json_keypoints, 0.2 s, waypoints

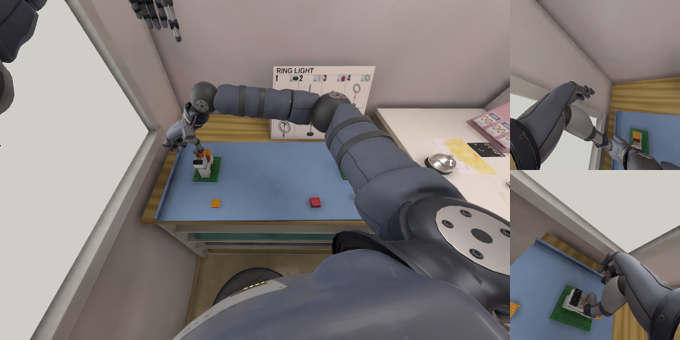R 567 24 1002, 0 0 -100, 47 88 0, 28, tips 16 17 107, 16 77 107, 6 44 74, -10 40 66, -21 39 60. L 649 -45 1311, 0 0 -100, -98 -18 0, 96, tips 15 12 123, 21 -106 124, 4 -106 125, -13 -107 122, -28 -104 102. Head -24 53. Camera 118 -30 1428, 55 -24 -80, -40 -92 0
{"right": {"points": [566.8, 24.4, 1122.3, 555.6, 3.0, 1002.3, 578.3, 45.7, 1002.3], "thumb": [15.9, 17.0, 106.8], "index": [16.3, 76.9, 107.3], "middle": [6.3, 43.7, 74.3], "ring": [-9.8, 40.0, 66.3], "little": [-21.3, 39.3, 60.0]}, "left": {"points": [649.1, -45.2, 1431.1, 592.3, -55.5, 1310.9, 706.4, -34.9, 1311.2], "thumb": [15.0, 12.0, 123.1], "index": [21.1, -105.7, 124.2], "middle": [4.0, -106.2, 125.3], "ring": [-12.6, -106.9, 121.5], "little": [-28.2, -104.4, 102.2]}, "head": [-0.411, 0.928]}

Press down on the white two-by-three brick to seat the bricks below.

{"right": {"points": [547.7, -10.1, 1139.4, 532.6, -38.8, 1019.5, 563.4, 18.3, 1019.4], "thumb": [15.8, 4.0, 123.3], "index": [15.3, 86.9, 123.3], "middle": [6.3, 43.7, 74.4], "ring": [-9.7, 40.0, 65.7], "little": [-21.1, 39.4, 60.1]}, "left": {"points": [649.2, -45.0, 1431.1, 592.3, -55.2, 1311.0, 706.5, -34.8, 1311.2]}}
